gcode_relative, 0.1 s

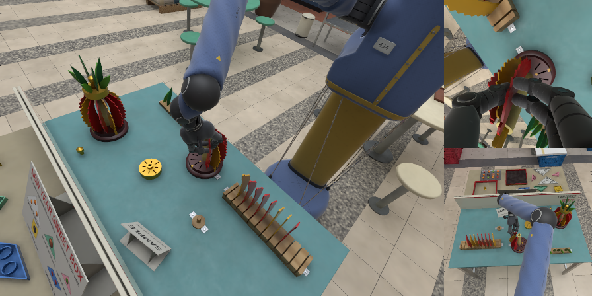R 805 -328 189, -41 0 -91, 72 -62 -33, 0, tips 0 -20 177, 15 0 170, -15 0 170. Base. Camera 1217 13 813, -55 -36 -76, -67 74 13

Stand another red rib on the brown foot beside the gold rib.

G91 G1 X-0.1 Y0.1 Z-1.3
